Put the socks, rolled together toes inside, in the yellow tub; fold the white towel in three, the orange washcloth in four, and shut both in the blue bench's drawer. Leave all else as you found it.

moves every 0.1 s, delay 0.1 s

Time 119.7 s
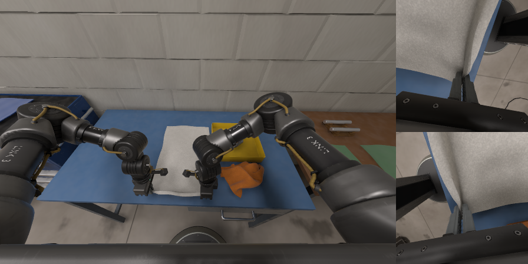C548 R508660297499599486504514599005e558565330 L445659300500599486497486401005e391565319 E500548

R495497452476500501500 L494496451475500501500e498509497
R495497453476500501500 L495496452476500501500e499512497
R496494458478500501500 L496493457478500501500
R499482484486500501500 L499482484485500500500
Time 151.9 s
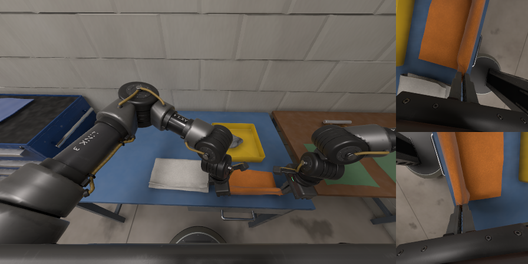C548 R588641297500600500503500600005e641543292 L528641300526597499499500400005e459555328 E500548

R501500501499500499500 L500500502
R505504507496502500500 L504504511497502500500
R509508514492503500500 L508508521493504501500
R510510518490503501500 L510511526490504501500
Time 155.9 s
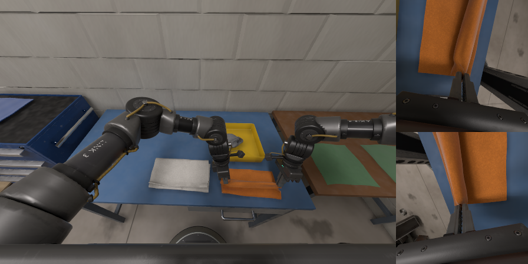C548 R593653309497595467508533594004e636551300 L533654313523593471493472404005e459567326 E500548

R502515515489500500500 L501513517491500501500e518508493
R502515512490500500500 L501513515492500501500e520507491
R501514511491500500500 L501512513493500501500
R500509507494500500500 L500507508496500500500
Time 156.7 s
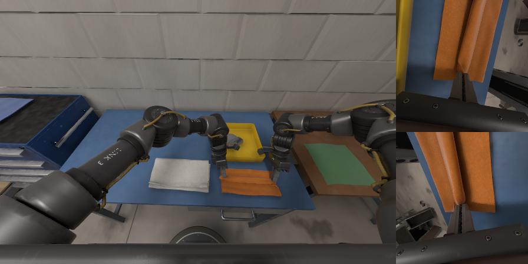C548 R594661316496586449508551585004e620559313 L534661322523587456493456410003e470571322 E500548

hold
R500499501500500500537 L500499502500500500537
R500499501
R500498502 L499498502
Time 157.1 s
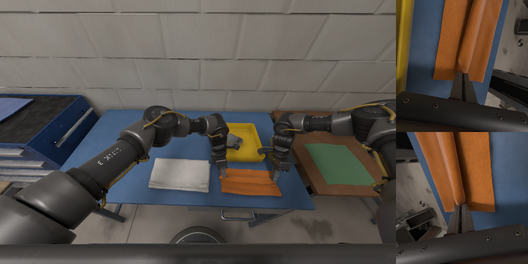C548 R594661316496586449508551586004e620559313 L534661322523587456493456410011e470571322 E500548

R500498503 L500498503
R501496508 L501496508501500500500
R501493513501500500500 L501494513503500500500
R501489517503500500500 L501491516505500500500
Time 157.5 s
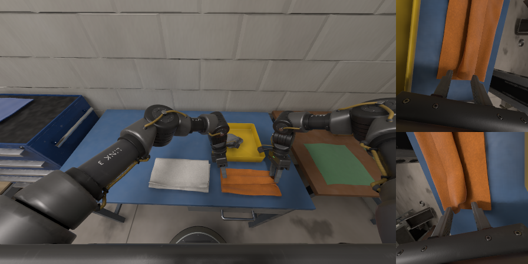C548 R594659319496586449508551586041e619558314 L534659325523587457493457410040e471570322 E500548

R501486517503500500500 L501487517505500500500
R499477513503500500500 L500477514505500500500
R496470508504501499500 L495470511504500500500
R487474504505510497500 L480473514505500501500
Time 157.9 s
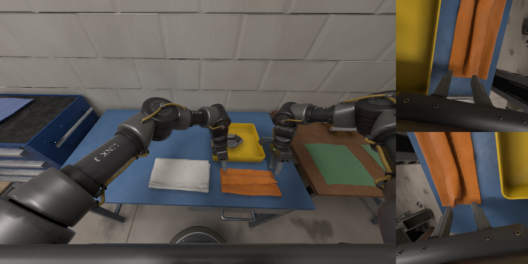C548 R594651325496588453508547588041e619553314 L534652331523590463493464407040e471565323 E500548

R476483500505519494500 L464482519506500503500
R467491498506525493500 L452491523506499504500
R463496499507529493500 L446497525506499504500e460485512
R461498498507531493500 L442499526507500504500
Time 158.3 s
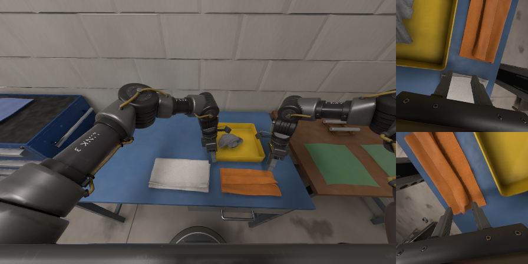C548 R583645326492593463537537585041e623549311 L518645340519594472495472404040e458557328 E500548

R461498497506531492500 L442498526507500505500
R462497498506530492500 L443498526507500505500
R462497498507530493500e489500509 L442499527507500505500
R462498498507531493500e484500513 L441499527507500505500
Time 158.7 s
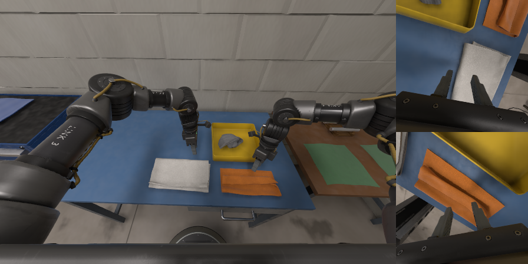C548 R567644325489597477575523562041e622552312 L493645351513598482497482402040e440552331 E500548

R462497498507531492500 L442498526507500505500
R463497498507531492500 L442497526507500505500
R463497498507531493500e462494521 L443498527507500505500e472489497
R463497497507531493500e452488523 L443498527507499505500e474490496
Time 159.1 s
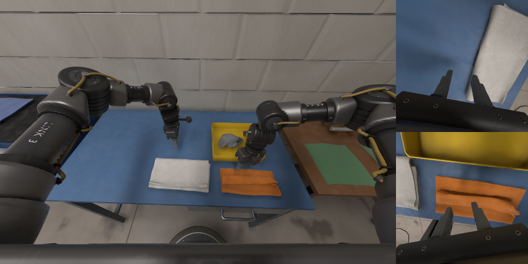C548 R551643324493599492597508524041e612552319 L468644363506600492498492400040e425547330 E500548

R467497498506528493500e448485521 L448498525507499505500e478492496
R480498498504517496500e466490514 L467499514e485496496
R493499499501507498500 L488499505
R501500500500501500500
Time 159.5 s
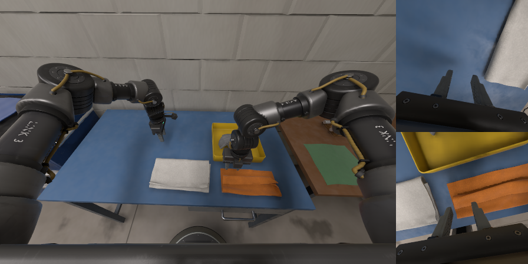C548 R540642323501600501600500492041e595547327 L450644371501600499499499400040e417545329 E500548

hold
hold
R514507489500500500540
R528513479500499500540
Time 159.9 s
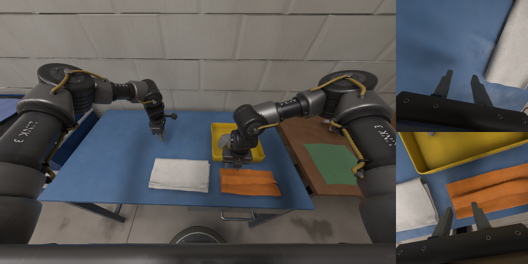C548 R540643323500600501600500492041e593547327 L450644371500600499499499400040e416545329 E500548

R536517476500499500540
R538517476500499500540
R537517476499498500540
R534516477500498500530
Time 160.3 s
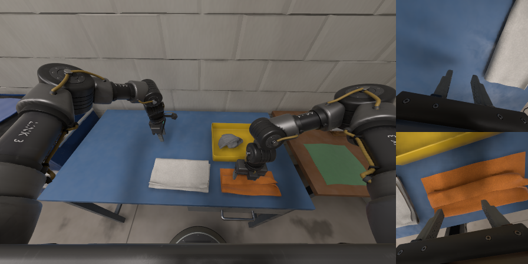C548 R555650312500600500600500493088e606553322 L450644371500600500499500400040e415545329 E500548

R527517482e526512483
R519518488e516511488
R511520496e509515492
R504520503
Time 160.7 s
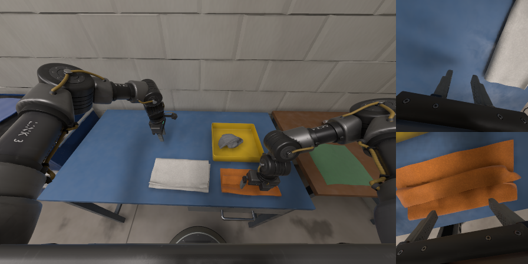C548 R566657306500600501600500495110e618559315 L450643371500600500499500400040e416544329 E500548

R501516508
R500510510
R500506512
R500504514
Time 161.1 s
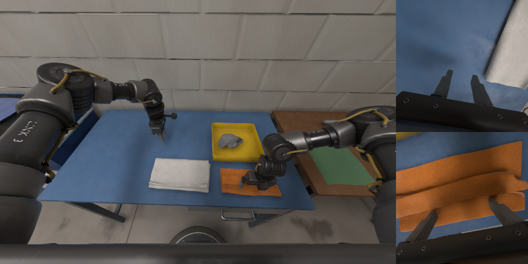C548 R566663309500600500600500495110e619564313 L450643371500600500499500400040e416544329 E500548

R501502516
R501500518500500500500
R501499518
R500499519
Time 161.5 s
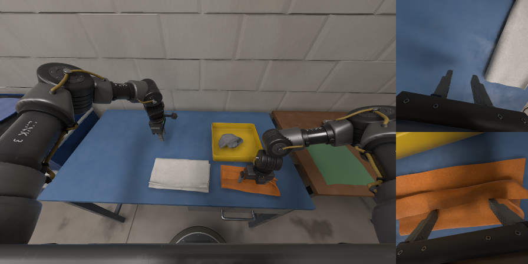C548 R567664316500600500600500495110e619564313 L450643371500600500499500400040e416544329 E500548

R500500518
R501500518
R501500518
R501499518
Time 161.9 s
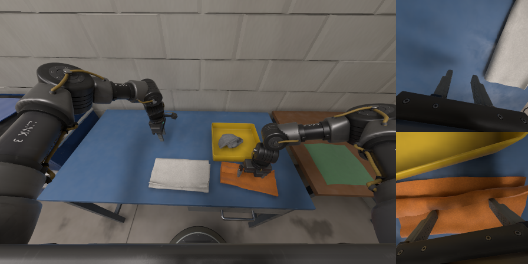C548 R567664324500600500600500495110e618563314 L450643371500600500499500400040e416544329 E500548

R501496517
R500491515
R499483511
R495475506e497479504
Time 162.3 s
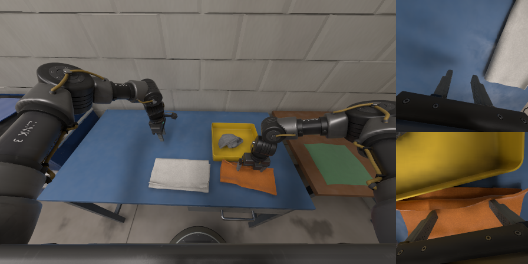C548 R567662331500600500600500495110e617561315 L450643371500600500499500400040e416544329 E500548

R485469498
R474467490
R464471486
R457478485499501500500
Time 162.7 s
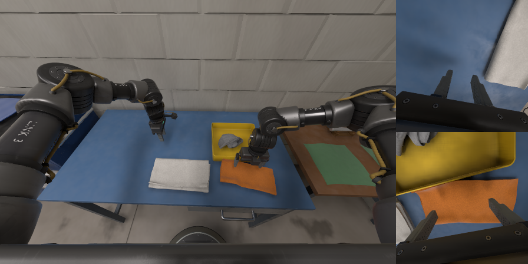C548 R559648330500600501600500495110e613552318 L450643371500600500499500400040e416544329 E500548

R452485485499502500500
R453489486500503500500
R471494491
R490498496
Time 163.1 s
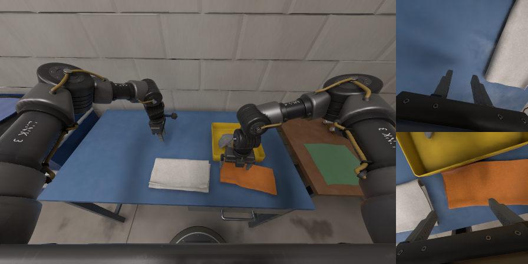C548 R540642323500600501600500492110e597549326 L450643371500600499499499400040e416544329 E500548

hold
hold
hold
hold
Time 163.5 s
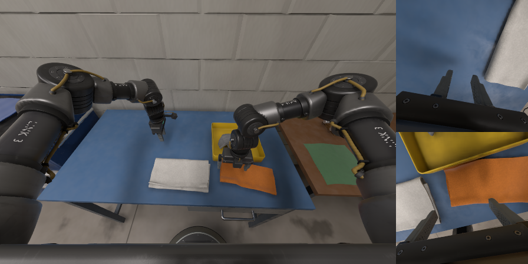C548 R539642323500600500600500492110e594549327 L450643371500600500499500400040e415544329 E500548

hold
R499499500
hold
R500500500
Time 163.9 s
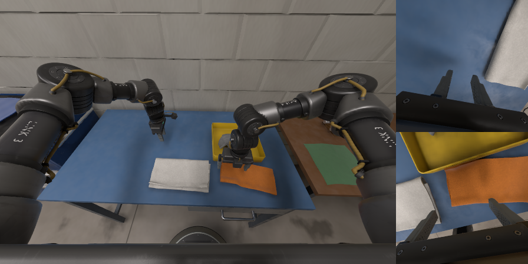C548 R539642323500600500600500492110e594549327 L450643371500600500499500400040e416544329 E500548

hold
hold
R497517507500504500460
R495534515500508500460e489522503
R495540518500509499460e487526503
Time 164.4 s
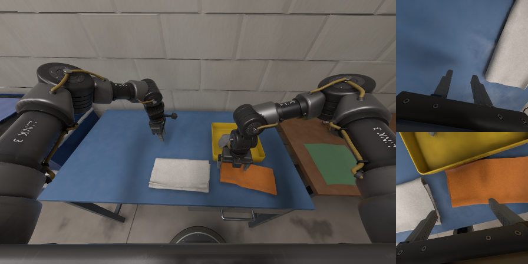C548 R539645324500600500599500489106e594551327 L450643371500600500499500400040e416544329 E500548

R495538517500508500460
R496531511500506500473
R498523506
R499518502
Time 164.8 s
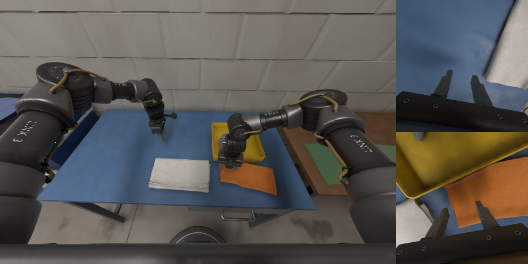C548 R537660331501600499598499478051e589561327 L450643371500600499499499400040e416544328 E500548

R500514500
R500507501
hold
R500502500
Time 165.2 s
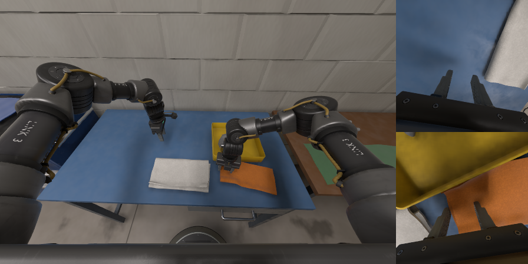C548 R536666332501600500597499477050e588566327 L450643371500600500499500400040e416544329 E500548

hold
R500502500501500501490
R500502500500500501490
R500502500500500501490
hold
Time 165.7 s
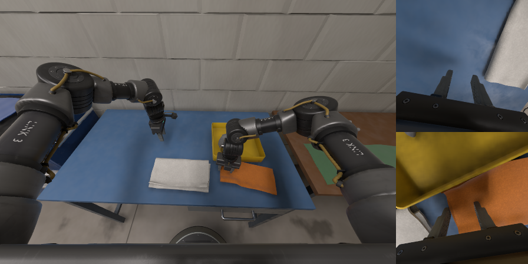C548 R536666332501600500597499477050e588566327 L450643371500600500499500400040e416544329 E500548

R499502500500500500490
R499502500500500500490
R499502500500500501490
hold
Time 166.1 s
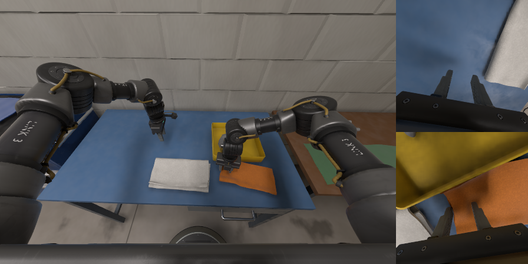C548 R536666332501600500597499477040e588566328 L450643371500600500499500400040e416544329 E500548

R500502500500500501490
R499502500500500501490
R499503500500500500490
hold
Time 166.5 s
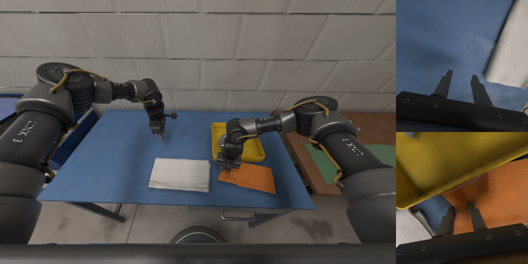C548 R536666332501600500597499477030e588566328 L450643371500600500499500400040e416544329 E500548

R500502500500500501490
R500502500500500501490
R499503500500500501494
R499503500500500500494
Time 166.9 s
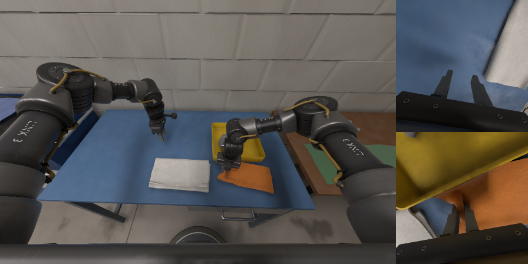C548 R536666332501600500597499477013e588566327 L450643371500600500499500400040e416544329 E500548

R499502500500500500495
R499502500500500501495
hold
R500503499
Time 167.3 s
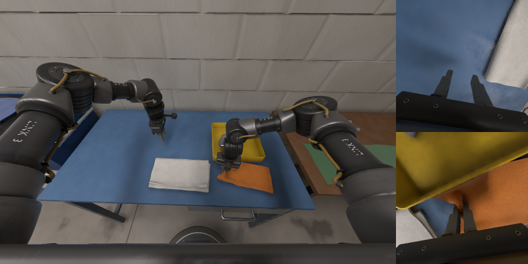C548 R536666332501600500597499477008e588566327 L450643371500600500499500400040e416544329 E500548

hold
R501500499
R509486497
R518470495
